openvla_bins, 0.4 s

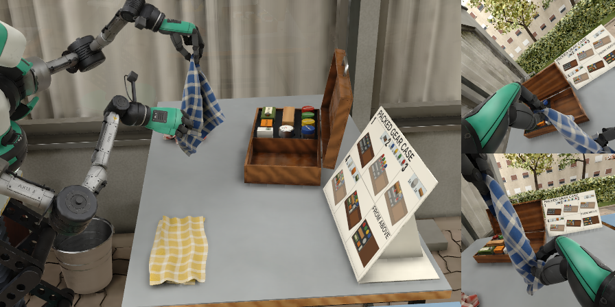R -136 -85 1650, 36 24 90, 93 0 -37, 1, tips 16 37 124, 24 53 126, 6 54 125, -10 40 65, -22 39 59. L -101 -271 1622, 36 82 45, -93 34 11, 0, tips 14 -39 125, 25 -49 125, 6 -48 125, -10 -43 56, -22 -42 51. Base. Camera 1702, -3 -89 -46

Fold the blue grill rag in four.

128 136 130 128 128 128 2 128 128 128 128 128 128 128 128 128 128 128 128 128 128 128 128 128 128 128 128 128 2 128 128 128 128 128 128 128 128 128 128 128 128 128 128 128 128 128 128
